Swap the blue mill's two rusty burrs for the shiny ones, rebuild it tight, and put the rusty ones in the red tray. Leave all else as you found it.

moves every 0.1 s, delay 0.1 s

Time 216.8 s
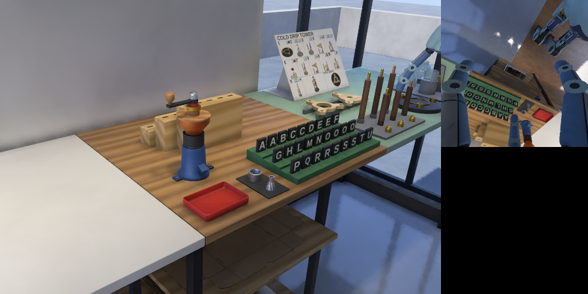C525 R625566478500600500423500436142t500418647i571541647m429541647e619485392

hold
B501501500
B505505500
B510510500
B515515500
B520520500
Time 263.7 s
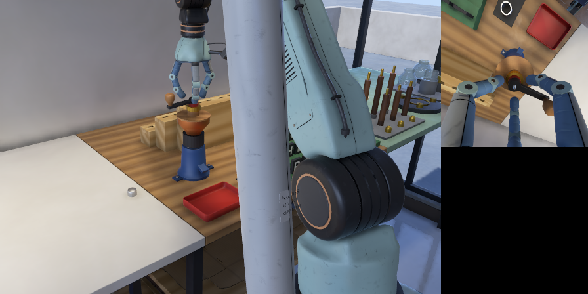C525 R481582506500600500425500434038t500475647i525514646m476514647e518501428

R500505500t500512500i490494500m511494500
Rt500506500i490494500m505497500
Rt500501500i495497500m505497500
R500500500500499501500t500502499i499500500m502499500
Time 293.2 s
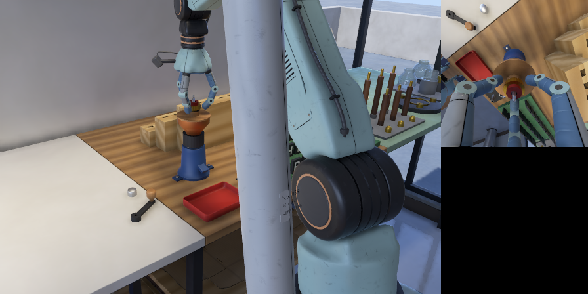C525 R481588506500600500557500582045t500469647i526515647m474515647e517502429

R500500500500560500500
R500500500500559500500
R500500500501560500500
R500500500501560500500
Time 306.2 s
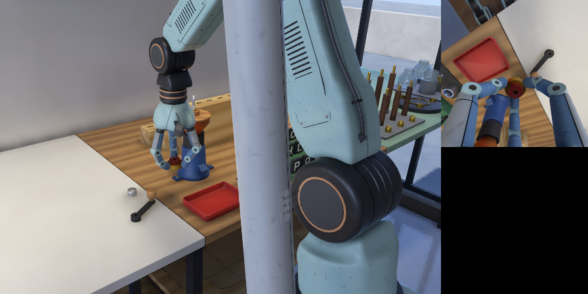C525 R473614459501600501406500535031t500478646i521514646m479512647e516492411

R493543463499512500500
R494539471499509500500
R497531481500506501500
R499522490
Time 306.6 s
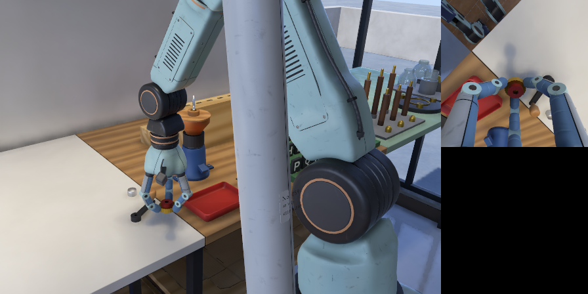C525 R470631444500600500413500549031t500478646i521514646m479512647e508497414

R500514497
R500507500
hold
hold
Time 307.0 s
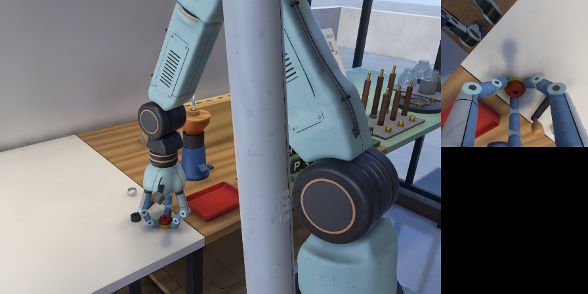C525 R470636443500600501414499550031t500478646i521514646m479512646e506499415

hold
hold
R500500500
hold
hold
hold
R500500500
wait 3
R500501500500501500500t500507497i491496497m510495496
R500502501500502500500t500502499i497499499m503498499
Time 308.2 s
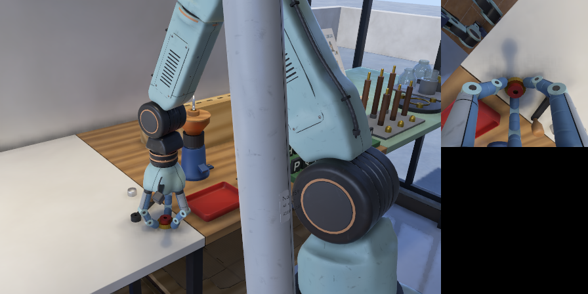C525 R470636443500600501414499551031t500478646i521514646m479512646e506499415

R500502501500503500500t500499500i501501500m499501500
R500500500t500497500i503502500m497502500
R500492500499500499500t500494500i504503500m495503500
R500482501t500486500i512507500m488507500
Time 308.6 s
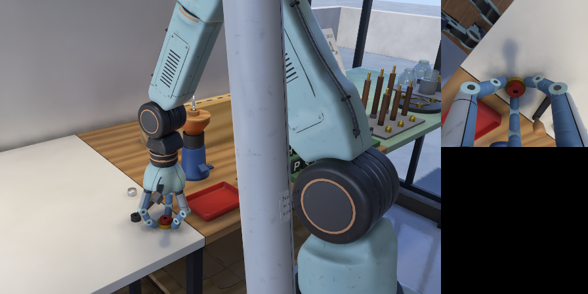C525 R470635443500600500415500553039t500474646i524515646m476514646e507498415

R502470508500505500500i509504500m490505500
R503463517501512500500t500493500m494503500
R505458530500521500500i502500500
R507456540500527500500
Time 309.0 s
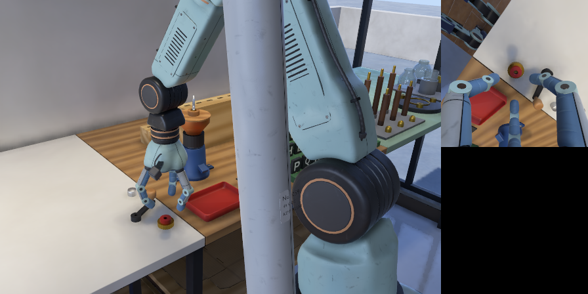C525 R471620450500600500425500567059t500462646i532519646m467519646e515493410

R508457546500531500500
R508458547500533500500
R508460548500534499500
R508461548501535499500
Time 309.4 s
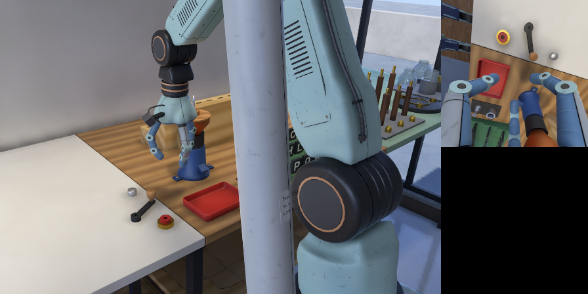C525 R475601470500600499465500594059t500462646i532519646m467519646e519492412

R509462549501535500500
R509463549501533500500
R508464549500531499500
R508466548500529499500
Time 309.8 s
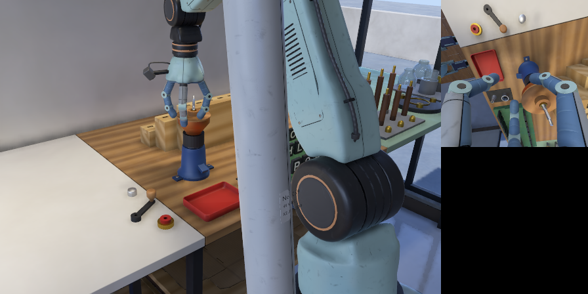C525 R479585491500600499514501599059t500462646i532519646m467519646e519495419

R507474541501522500500
R505486531501515500500
R502502518501510500500
R501516508501508500500
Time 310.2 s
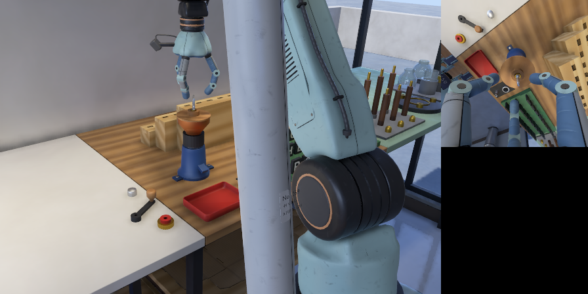C525 R481578505500600500540500592059t500462646i532519646m467519646e518501428

R500522502501505500500
R500520500
R500512499500500500500
hold
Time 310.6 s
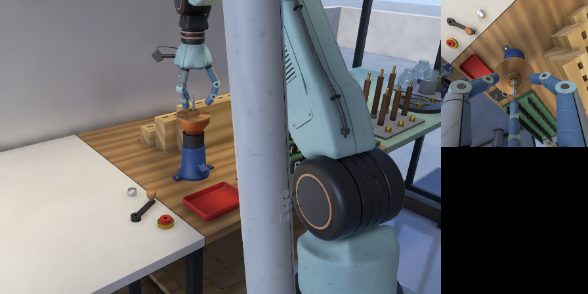C525 R481586506500600500544500590059t500462646i532519646m467519646e517502429

hold
R500500500
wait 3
R500507500t500505500i496497500m505497500
R500514500t500511500i490494500m510494500
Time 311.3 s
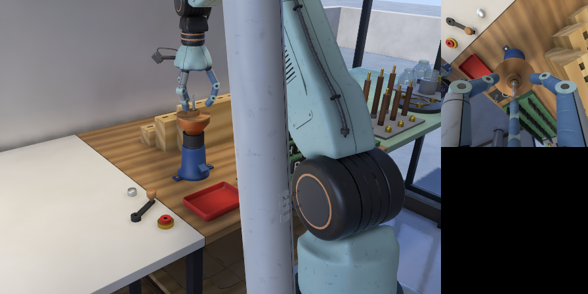C525 R482587506500600500544500590057t500463646i532518646m468518646e517502429

R500514501t500511500m510494500
R500509500t500511500i490495500m510494500
R500504500t500511500i490494500m510495500
R500501500t500502499i497498499m504498498
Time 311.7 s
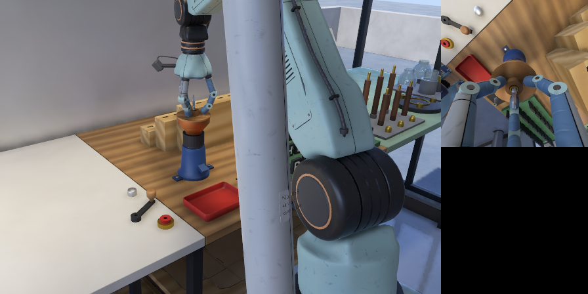C525 R482591506500600500544500590029t500478646i520512646m480511647e517503430

Rt500504498i494496497m507496497
Rt500506497i492495496m509494495
Ri492496497
hold
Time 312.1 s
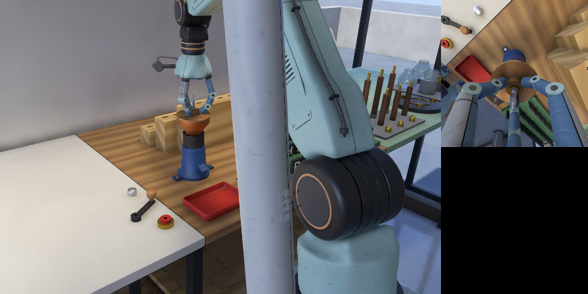C525 R482591506500600500544500590027t500478646i519510646m482510646e517503430

Rt500507498i492496497
hold
R500499500i491496496
R500493500t500507497m509494496
R500484500
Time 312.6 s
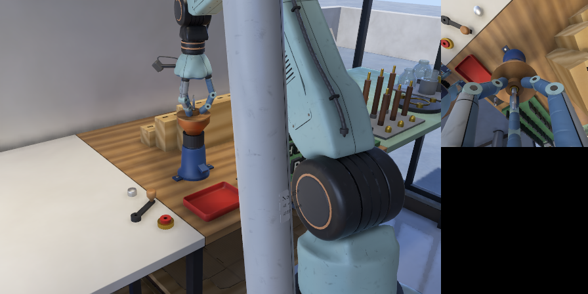C525 R482590506500600500544500590026t500479646i519511646m481510646e517502430

R500470500
R500458499500499500500
R498447496500497500500
R495446491500497499500
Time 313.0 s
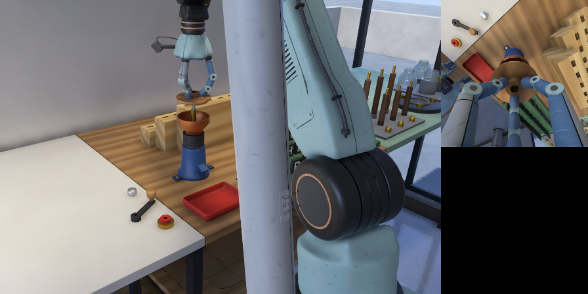C525 R481573505500600500542500591026t500479646i519511646m481511646e518500427

R489461480500497499500
R482479468499497500500
R477501458499496500500
R473518451500496500500
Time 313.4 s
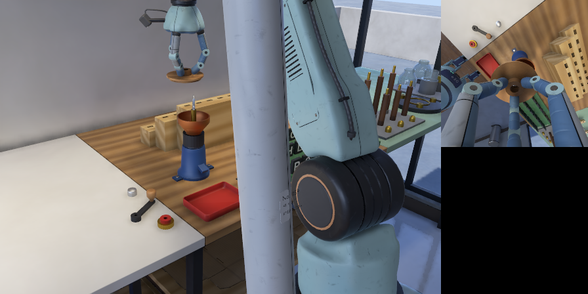C525 R474563492500600500537500593026t500479646i519511646m481511646e519495418

R473530450500495500500
R474535452499495500500
R475538455499495501500
R475541456500495501500
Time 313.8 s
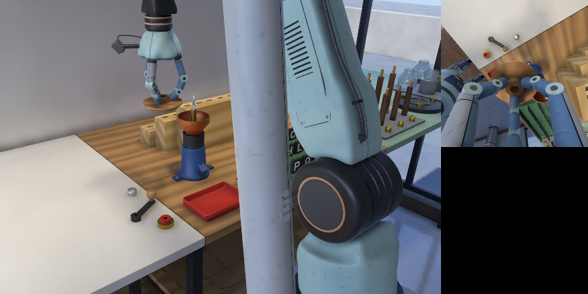C525 R462578472501600500530500595026t500479646i519511646m481511646e518491409

R475541456500495501500
R476542457499495500500
R477542458499496500500
R476544457500496501500
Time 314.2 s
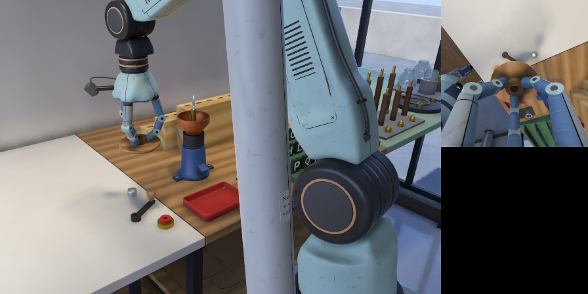C525 R452596453501600500524500597026t500479646i519511646m481511646e513492407

R476543458500495501500
R477545458499495500500
R477545460499496501500m508493496
R479546463500497501500
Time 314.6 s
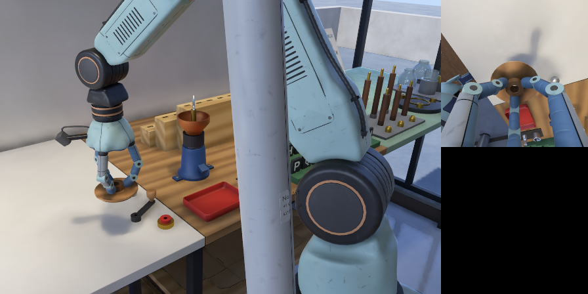C525 R442615435501600500517500599026t500479646i519511646m481510646e503497407

R483544470500497501500
R487539478
R494528489
R499518496
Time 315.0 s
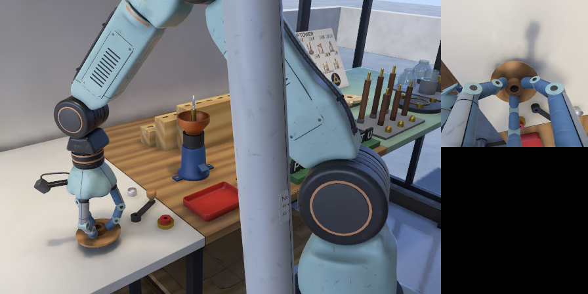C525 R436632425501600500515500599026t500479646i518511645m481510646e492504408

R500508500
hold
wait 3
R500500500
hold
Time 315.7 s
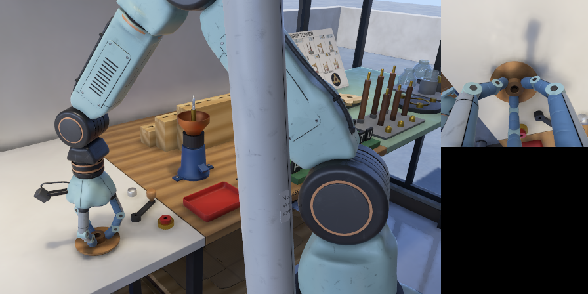C525 R436634425500600500515500599026t500479646i518511645m481510646e491505408

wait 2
R500501501500499500500t500504498i495497498m505497498
R501502501500497500500t500501500i499499500m501499500
R501502500500497500500t500498500i502501500m499501500
R500500500500498500500t500496500i503502500m497502500
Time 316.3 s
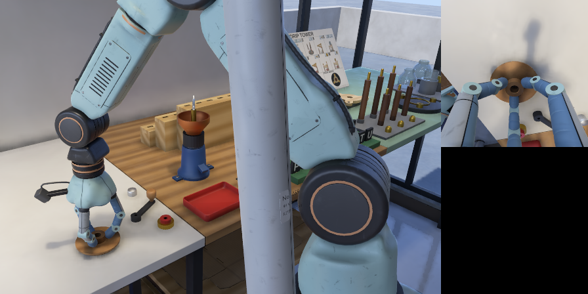C525 R436634425500600500512500599028t500478646i519511646m480511646e491505408

R500493500500501500500t500495500i504502500m496502500
R501483502500504500500
R506472511500507500500t500498500i502501500m497502500
R512466521500510500500t500498500i502501500
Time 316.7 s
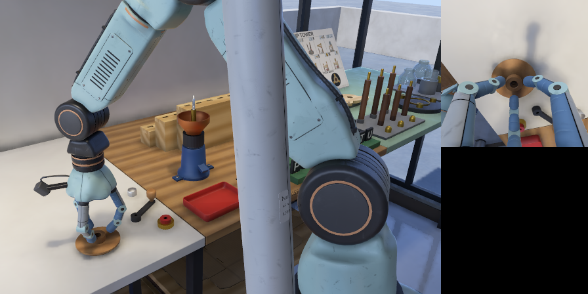C525 R437627427500600500517500599037t500473646i523513646m477513646e495502407

R518462532500512499500t500498501i502501501
R522461540500515499500m499501501
R524462544500517500500
R525464545500518500500
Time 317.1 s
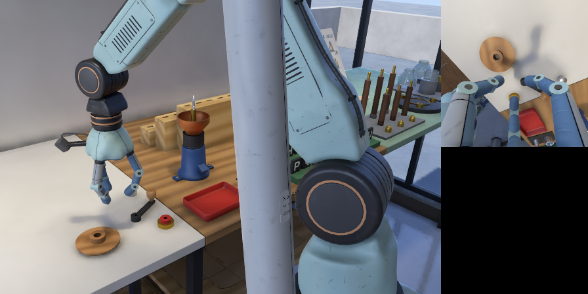C525 R446611443500600500537500593041t500471647i525514647m475514647e507495408

R525465545500519499500
R524466545500520499500
R525467546501521499500
R526467546501521499500
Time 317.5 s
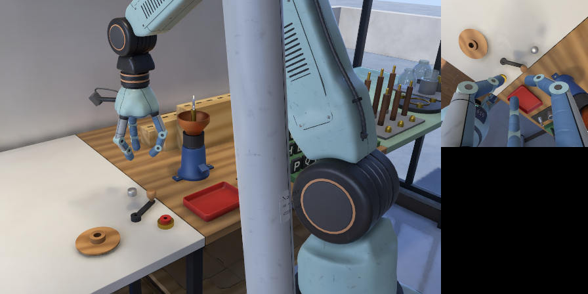C525 R457595462500600499563501577042t500471647i525514647m475514647e514493410

R525468546501521500500
R526469547500521500500
R526470548500520499500
R526472549501520499500
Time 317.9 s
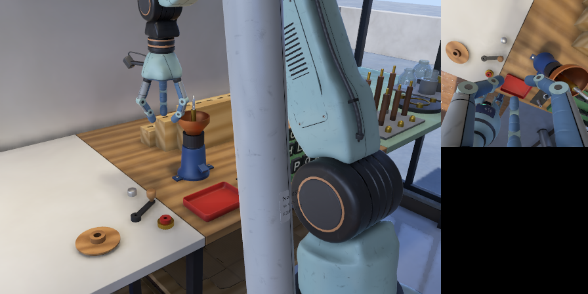C525 R468582482500600499584501555042t500471647i525514647m475514647e517494415

R527475549501518499500
R526481546500516499500
R521494539500513500500
R514508527501509500500
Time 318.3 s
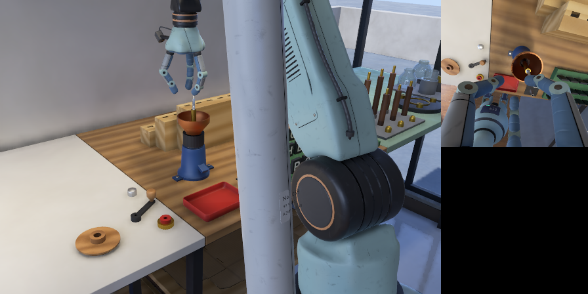C525 R479574502500600499595501533042t500471647i525514647m475514647e518499425

R508523515501508499500
R503533505501507499500
R500532500501504500500
R499521499
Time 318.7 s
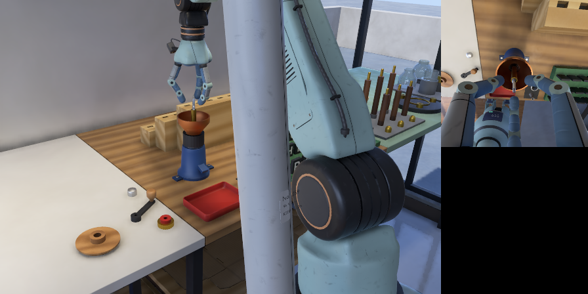C525 R481586506500600500597500523042t500471647i525514647m475514647e517502429

R500511500
R500504500500500500500
hold
hold
hold
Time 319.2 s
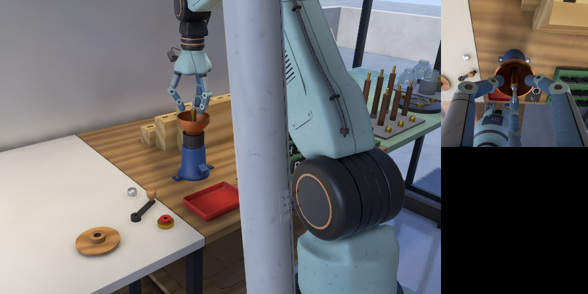C525 R481589506500600500597500523042t500471647i525514647m475514647e517502430

R500507500t500512500i489494500m511494500
R500514500
R500514500t500513500i489494500m512494500
R500509500t500503499i496498498m504498498
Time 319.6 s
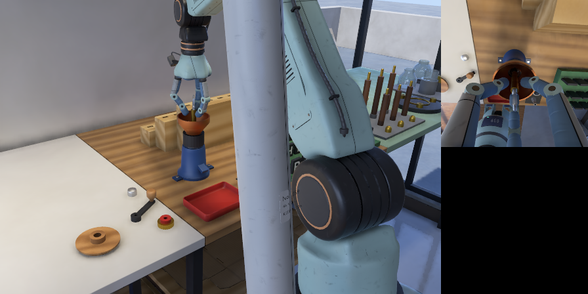C525 R481593506500600500597500523019t500483647i515509647m485509647e516503431

R500504500t500506497i492495496m508495496
Rt500502499i498498499m503498499
R500500500t500506499i494496498m507496498
Rt500509497i489494495m512494494
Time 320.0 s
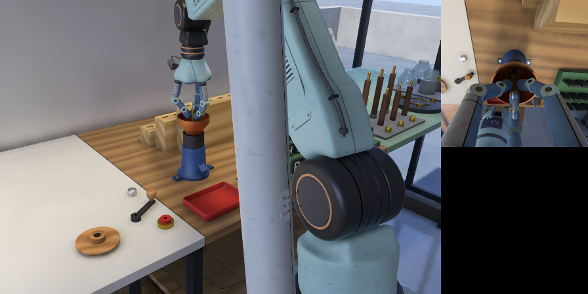C525 R481594506500600500597500523011t500487646i512507646m488507646e516503431

Rt500510495i487493493m513493492
hold
hold
R500492500t500508496
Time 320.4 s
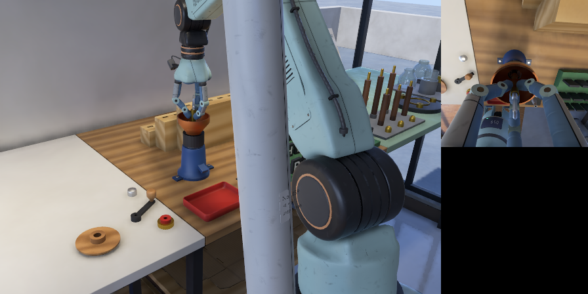C525 R481594506500600500597500523008t500488645i511507646m489506645e516503431

R500482500
R500468500500499500500
R500455500500497500500
R500444500500495500500
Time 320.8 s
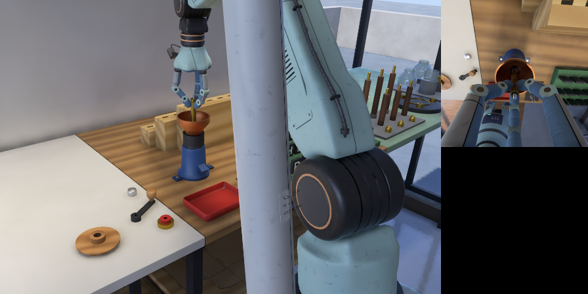C525 R481581506500600500597500525008t500488646i511507645m489506645e518501428

R499441499500495500500
R495449494499495500500
R489465488499495500500
R479488478500495500500
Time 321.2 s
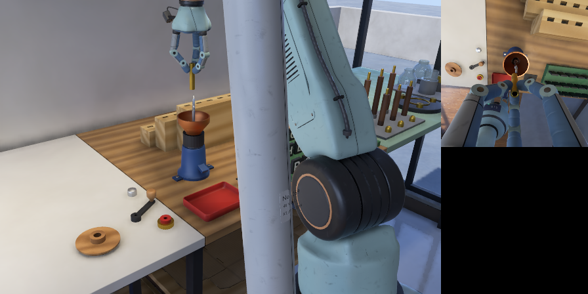C525 R479560503500600500594500533008t500488646i511507645m489506645e518499425

R471511470500494500500
R466528465500493500500
R466538465500492500500
R466543465499492500500
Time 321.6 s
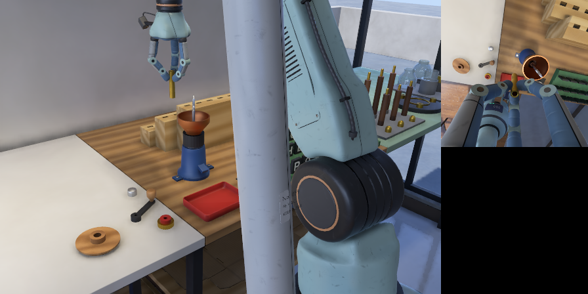C525 R465570489500600500591500542008t500488646i511507645m489506645e515496418

R467544465499492500500
R468546466500492500500
R469548467500492501500
R469550468500492501500
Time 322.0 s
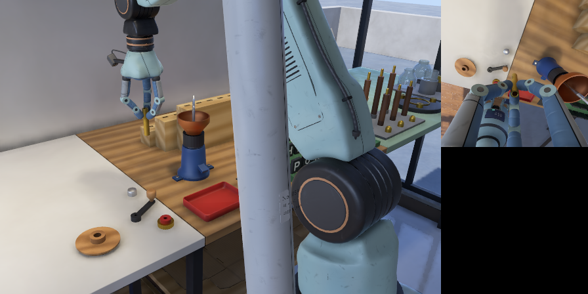C525 R451590474501600500585499553008t500488646i511507645m489506645e509498416

R471551470500493501500
R473553472500493501500
R476553475500494500500m513495494
R483547482499496500500
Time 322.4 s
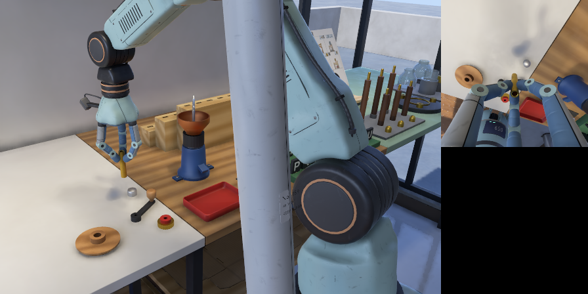C525 R439613462501600500579499561008t500488646i511507645m489506645e499504418

R490540490499497501500
R497528497
R500516499
R500506500
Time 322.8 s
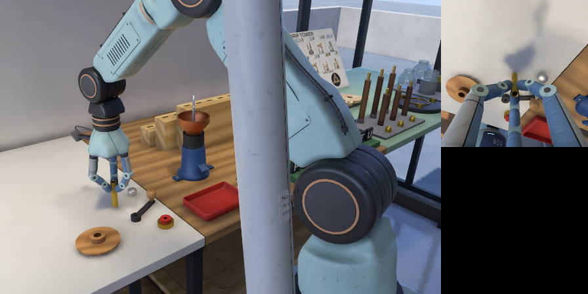C525 R437626459500600499577500563008t500488646i511507646m489507646e494509421

R500502500
hold
hold
hold
R500500500
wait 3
R500500500m513494493
hold
hold
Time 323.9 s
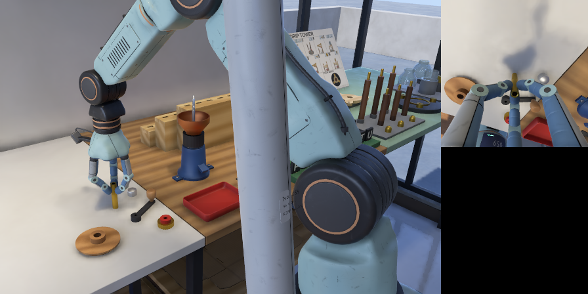C525 R437626459500600499577500563008t500488646i511506645m489507646e494509421

hold
R500501500500499500500t500506497i492495495m509495495
R500501500500498500500t500502499i497498499m503499499
R500501500500497500500t500499500i501501500m499501500
R500500500t500497500i503502500m497502500
R501492500500501500500t500495500i505503500m495503500
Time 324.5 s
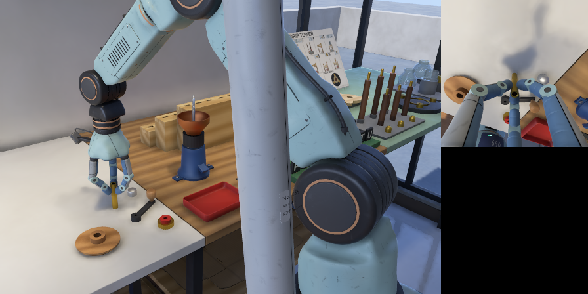C525 R437626459500600500575500566011t500487646i512507646m488507646e494509421

R501480501500504500500t500481500i517509500m484509500
R505465505501505500500t500471501i525514501m475514501
R510455511500506500500t500465501i531517501m469518501
R520452521500507500500t500476500i522513500m478513500
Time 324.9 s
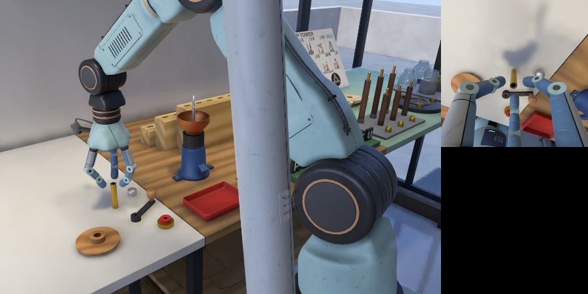C525 R438615461500600500579500561057t500462647i531518647m469518647e499504418

R529457530500508500500
R534461536500510499500
R537465539500510499500
R538468540500510500500
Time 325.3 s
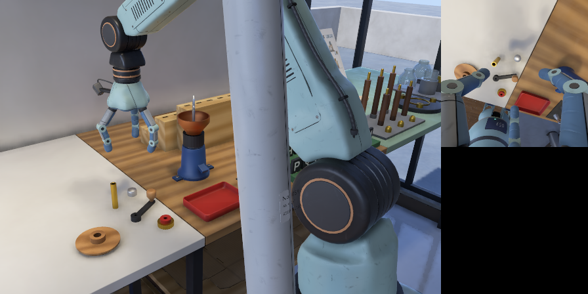C525 R451596474500600500586500550095t500444647i548528646m452528647e509499418

R539470542500511500500m499500500
R540471542500511499500
R539473541500510499500
R536477538500508499500
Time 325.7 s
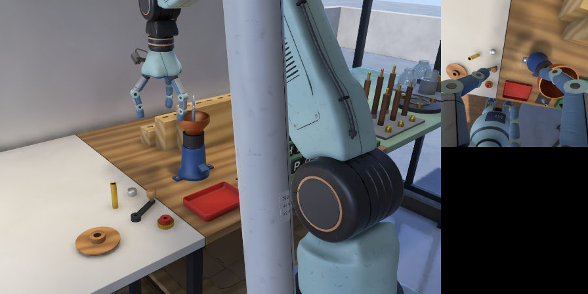C525 R468583492499600499593501536095t500444647i548528646m452528647e515498422

R532482534500507499500
R522494524501505499500
R514505515501504500500
R506521507500503500500
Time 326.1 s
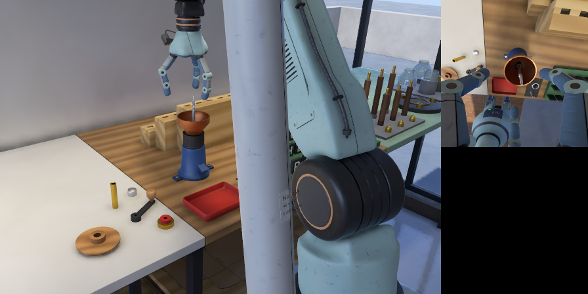C525 R480578505500600500596500527095t500444647i548528646m452528647e518501428

R502532502500503499500
R500531500
R499523499501501500500
R500512499
